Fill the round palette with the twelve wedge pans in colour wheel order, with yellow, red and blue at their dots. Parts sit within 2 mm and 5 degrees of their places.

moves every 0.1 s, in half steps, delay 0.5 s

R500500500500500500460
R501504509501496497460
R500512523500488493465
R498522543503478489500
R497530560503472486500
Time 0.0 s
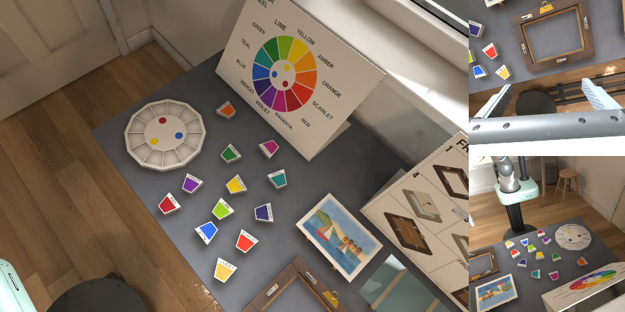C566 R529638221504599515550511414110e447536219

R498536569502470485500
R498540577503470486500
R497542579503468489500
R499542578503468489500
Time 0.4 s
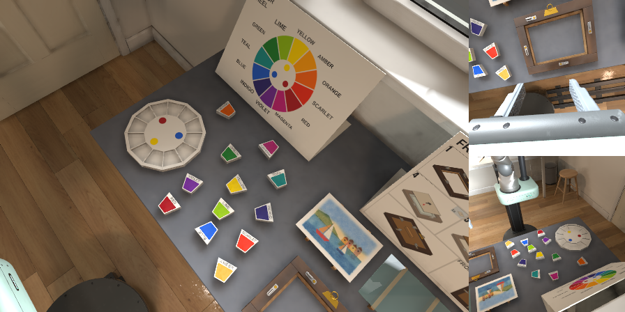C566 R529640226508598517558509419070e447536220

R499544578505468490500
R499544578506466491500
R496542578506466491500
R496540578507468493500
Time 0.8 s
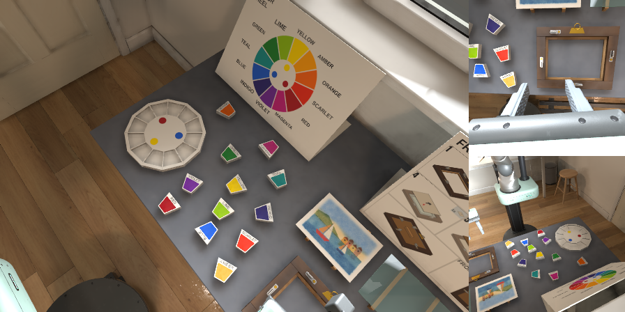C566 R528649242513597521576504436058e448538223

R499540578509468495500
R499542578510466496500e542540500
R498542577511468498500e546546498
R499546575511468498500e547552499
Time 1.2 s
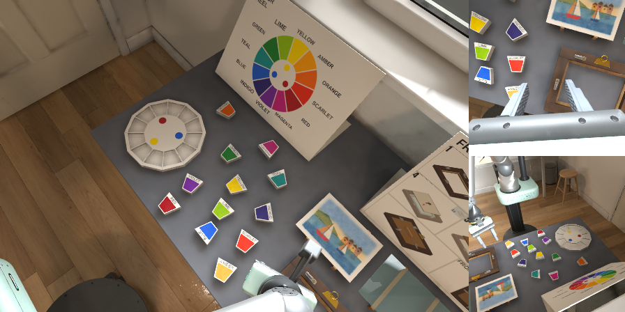C566 R528659260513595528591500457058e454543226

R499548575513468499500
R498548569514468501500
R499542555514472501500
R499534540512478500500
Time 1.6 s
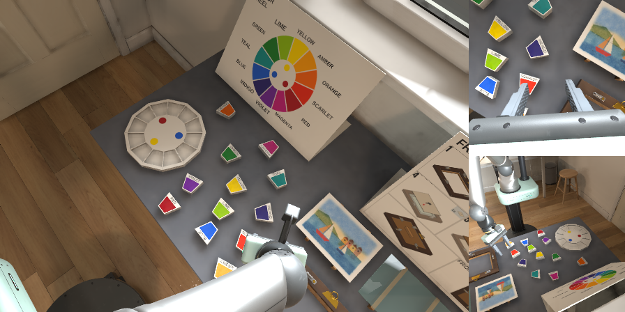C566 R527668277507592537598500482058e464552227

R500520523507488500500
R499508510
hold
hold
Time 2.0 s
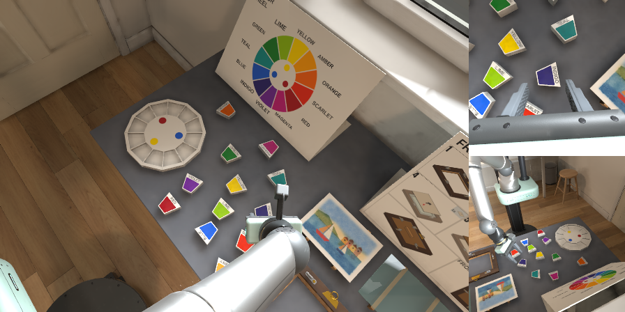C566 R527679292497588547600500506058e474565227

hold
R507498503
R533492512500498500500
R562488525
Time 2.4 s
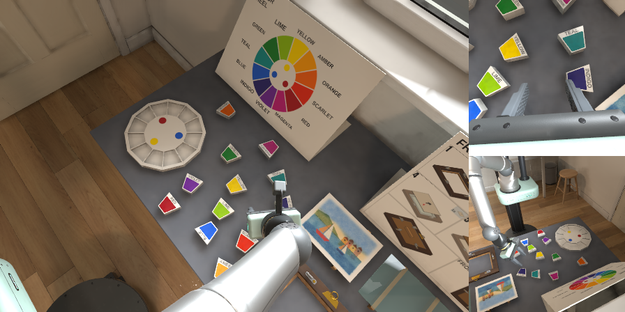C566 R526681296494587549599500511058e476569227

R573500528500498500500
R570512525
R542512514
hold
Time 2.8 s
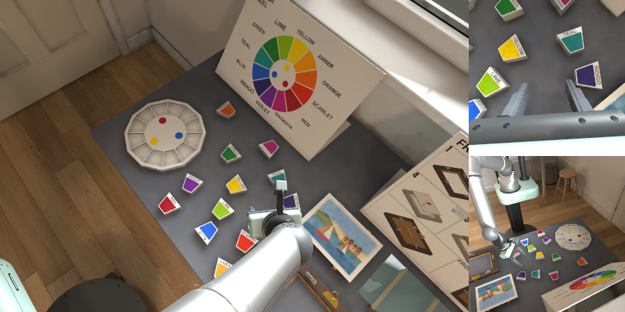C566 R530680297494587549599500512058e477571228

R500498500
hold
R503500501
R509504504
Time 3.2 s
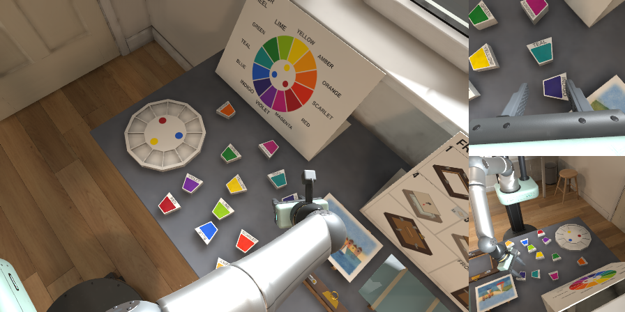C566 R543681302493587549599501513058e480581234

R513510506502500499500
R509516504
R503520501
R501518502
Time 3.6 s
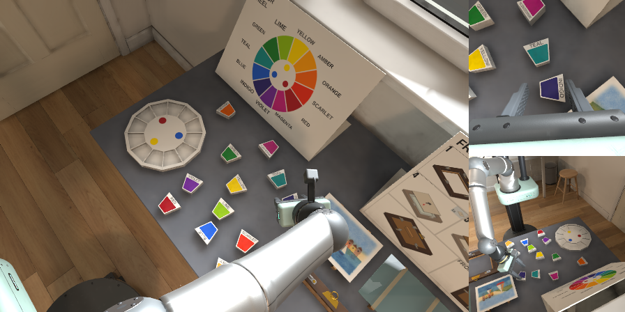C566 R543681302494587549599500513058e481582235

R500514500
R500510500
R500506500
hold
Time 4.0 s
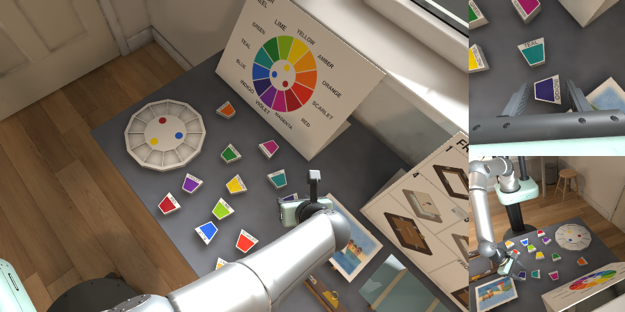C566 R545684303494586550599500513058e482585235

R500502500500500500460
R500500500500500500460
R500500500500500500460
R500500500500500500490
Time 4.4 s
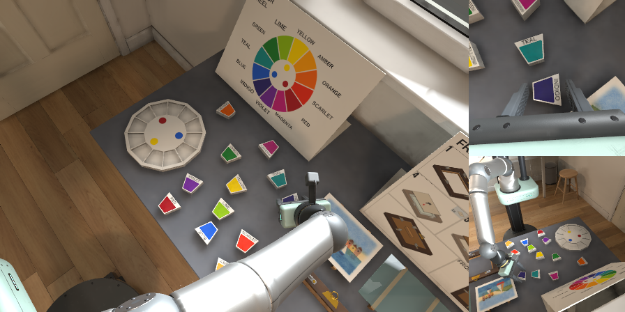C566 R545687303494586550599500513058e482588236

R500496500500500500490
R500480500499500498490
R498464501
R487458510499498498500
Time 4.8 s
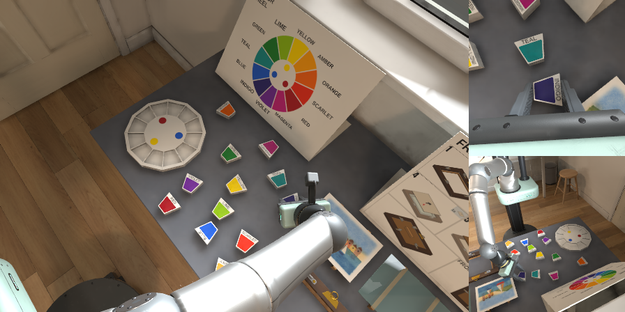C566 R545687303494586550599500513043e482588236

R474460523501496497500
R454470540501494497500
R436480553
R427488564501496497500e476464522
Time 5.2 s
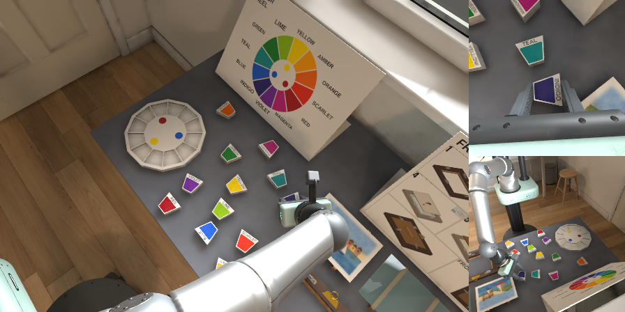C566 R545684303495587550599499513043e482586236

R422492567501494497500e475468525
R420496568501494497500e475472532
R418498569501496497500e473474536
R418500569501496497500e472480538
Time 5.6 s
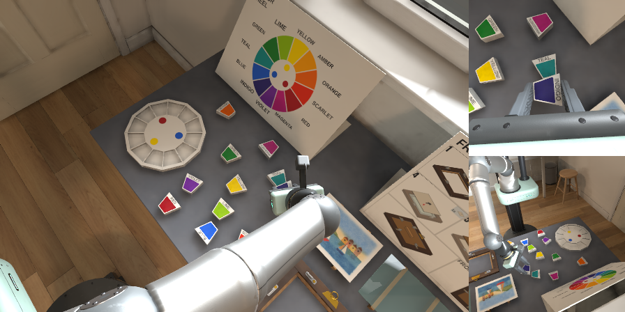C566 R535676311495587550599497516043e477575239

R420500568501496497500
R418500569501494497500
R418502569501494497500
R418504569501496497500
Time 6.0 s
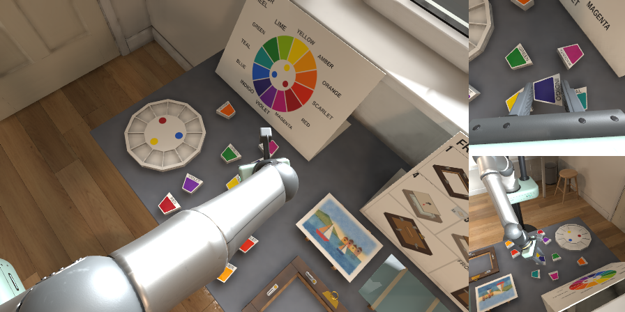C566 R518675326495586550598494520043e471569245

R422508567501496497500
R425512565501496497500
R432514558501496497500
R446514545502496499500
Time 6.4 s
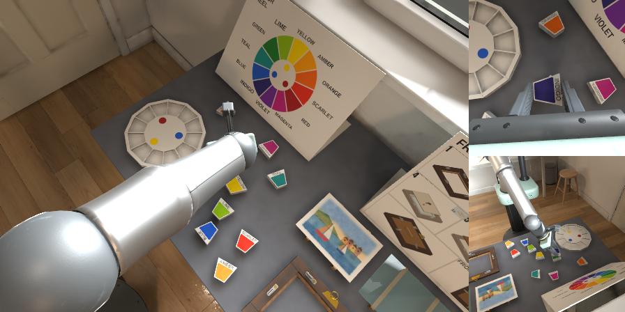C566 R502675340495586550597492523043e466566253

R464510529502496499500
R483504515
R494500506
hold
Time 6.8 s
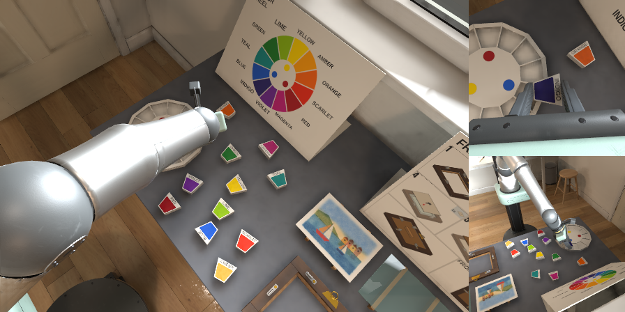C566 R482678356495586550596490526043e456566266

hold
R502510499499500498500
R502520499
R500518500
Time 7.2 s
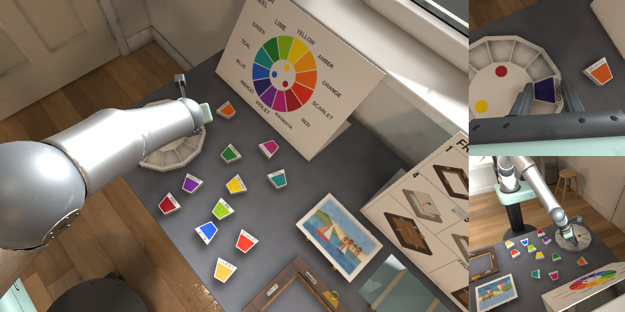C566 R477679360495586551595489528043e454567270

R498512501
R497508499
R494506499498500501500
R497504499499500506500
R500506500497500511500
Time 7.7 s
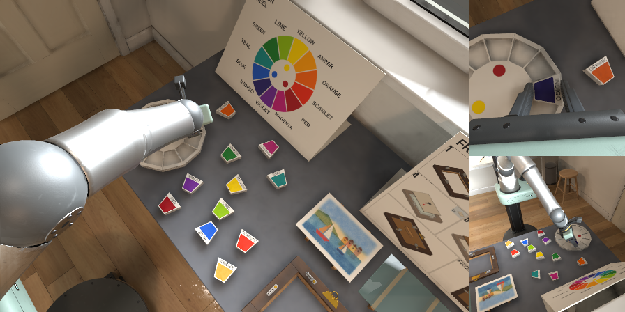C566 R478682360495586550595489528043e455569271

R502506499497500514500
R502506499496500512500
R502504499
hold
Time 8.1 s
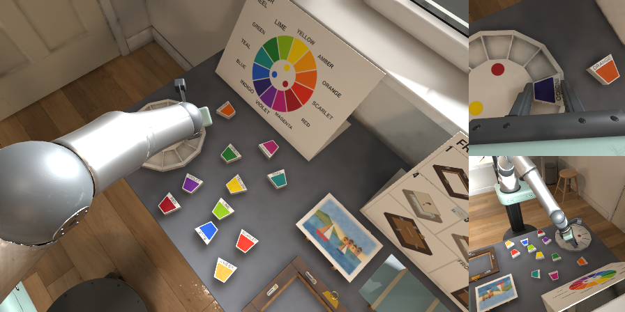C566 R477684360495586550595490528043e455570271

hold
R500500500500500500516
hold
hold
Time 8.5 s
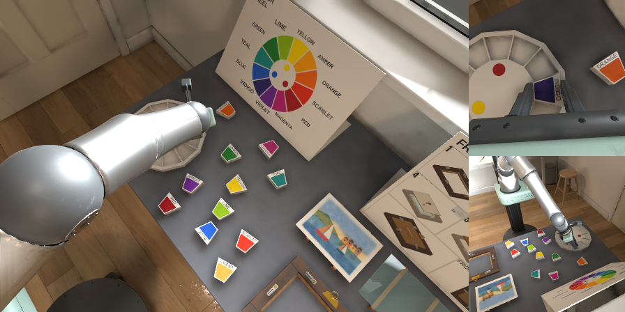C566 R477685360487587548596499528043e457573272

hold
R500492500500498500500
R500480500500496500500e502492492
R507472496498492501500
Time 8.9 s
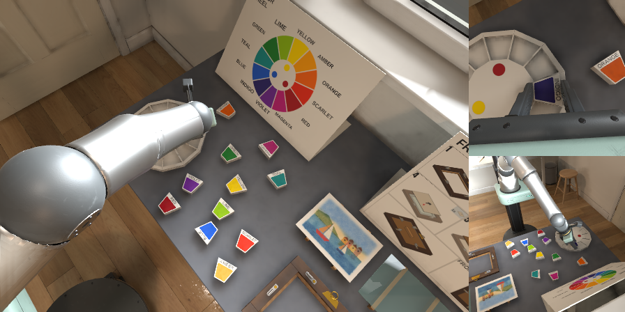C566 R477685360487587548596499528059e457573271

R518470487498486501500
R531476474500482500500
R546484460500480500500
R558494450500480500500
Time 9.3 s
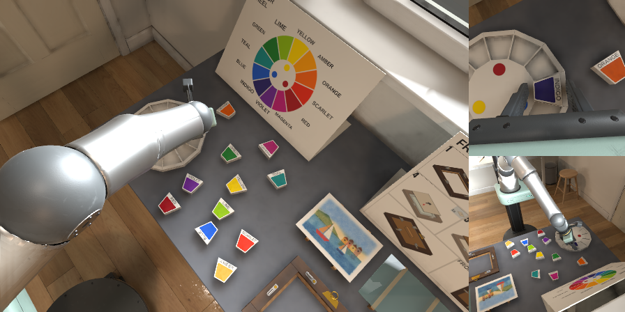C566 R477685360487587548596499529059e457573271

R566502443500480500500
R566508443501478502500
R561514446501478502500
R553516456501482502500
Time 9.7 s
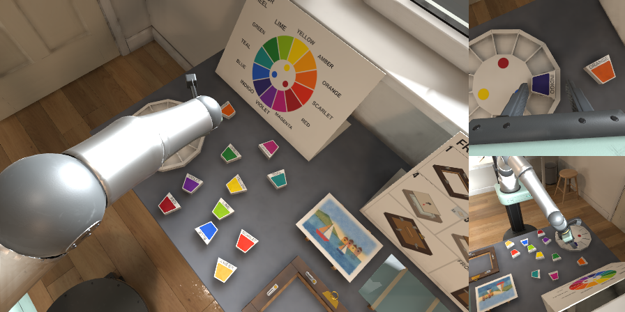C566 R481678357482587546593499538059e459571267

R538514467500486500500
R523510481500490500500
R509504492
hold
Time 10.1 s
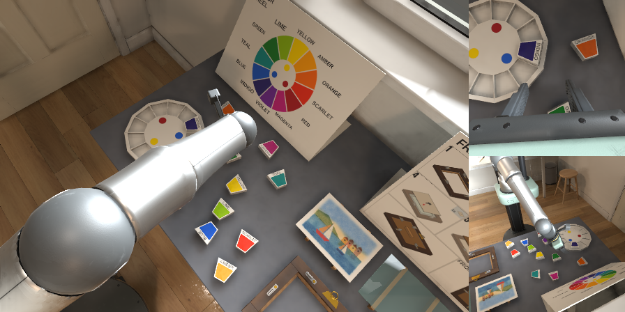C566 R497679344473587542584500554059e469577258

hold
hold
R498512501
R499522503
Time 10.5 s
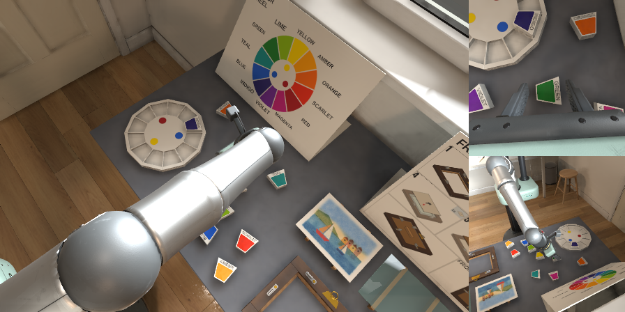C566 R504681337469587539578500562059e473582256

R501524502
R500518500
R500512500
R500506500
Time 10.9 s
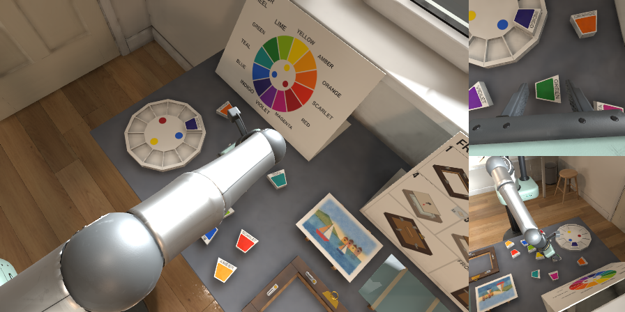C566 R504682337469587539579500562059e473583256

R500502500
R500500500499500498460
R500500500499500498460
R498500501500500500460
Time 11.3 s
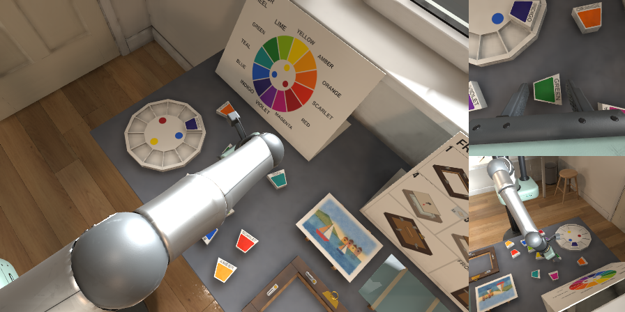C566 R504687338469587539579500562059e473586257

R500500500500500500490
R500500500500500500490
R500500500500500500490e496498509
Re487492520
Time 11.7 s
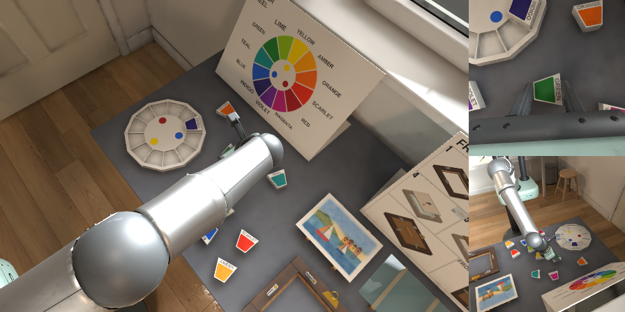C566 R504687337470587539579500562043e473585257

Re478488530
Re479492531
Re478494532
R500490500500502500500e478488525
R500474500500506500500e482474509
